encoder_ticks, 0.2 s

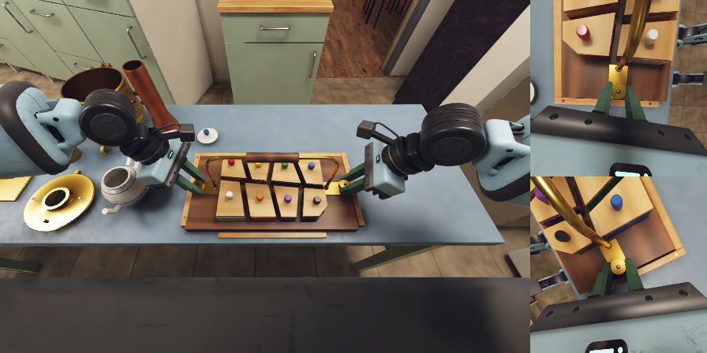R joints 101 62 -79 125 83 -66 -14, 443 -190 785, 11 40 -91, 96 -26 0, 23. L joints 118 54 -97 118 97 -62 -39, 444 157 785, -6 -40 -92, -99 15 0, 23. Torso joints 313. Base. Head 0 58. Camera 211 0 1198, 52 0 -85, 0 -100 0
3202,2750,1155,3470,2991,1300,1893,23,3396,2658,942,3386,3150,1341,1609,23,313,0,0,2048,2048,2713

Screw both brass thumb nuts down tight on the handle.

3172,2751,1170,3536,2848,1287,2216,0,3398,2601,946,3299,3246,1252,1307,0,314,0,0,2048,2047,2713
